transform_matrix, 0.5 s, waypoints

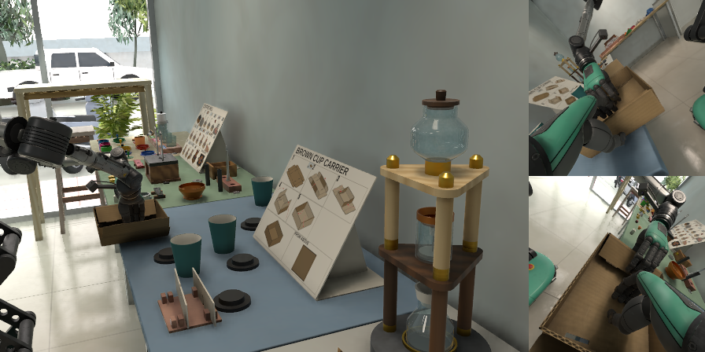R 458 -45 16, 0 0 -100, 8 100 0, 20, tips 16 31 123, 21 65 124, 4 66 124, -12 71 122, -28 72 109. L 463 90 27, 0 -31 -95, 0 95 -31, 45, tips 15 -34 124, 21 -96 125, 4 -92 125, -13 -96 122, -28 -97 106. Base. Camera 337 -1595 557, 34 91 -25, 93 -36 -4
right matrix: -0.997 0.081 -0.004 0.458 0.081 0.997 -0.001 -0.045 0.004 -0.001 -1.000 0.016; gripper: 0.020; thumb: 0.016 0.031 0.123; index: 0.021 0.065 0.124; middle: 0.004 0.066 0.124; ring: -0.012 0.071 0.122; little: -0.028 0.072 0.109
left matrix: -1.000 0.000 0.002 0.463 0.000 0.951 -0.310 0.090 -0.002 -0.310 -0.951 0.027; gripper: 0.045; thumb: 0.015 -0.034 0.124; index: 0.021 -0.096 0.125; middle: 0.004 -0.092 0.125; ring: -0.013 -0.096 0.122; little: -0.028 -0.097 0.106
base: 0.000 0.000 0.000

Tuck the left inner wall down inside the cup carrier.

right matrix: -0.997 0.079 -0.010 0.456 0.079 0.997 -0.005 -0.049 0.010 -0.006 -1.000 0.002; gripper: 0.035; thumb: 0.015 0.021 0.125; index: 0.021 0.073 0.126; middle: 0.004 0.072 0.125; ring: -0.012 0.072 0.122
left matrix: -1.000 -0.001 -0.004 0.465 0.000 0.954 -0.299 0.091 0.004 -0.299 -0.954 0.024; gripper: 0.029; index: 0.021 -0.075 0.126; middle: 0.004 -0.079 0.126; ring: -0.013 -0.076 0.122; little: -0.030 -0.091 0.109
base: 0.000 0.000 -0.001
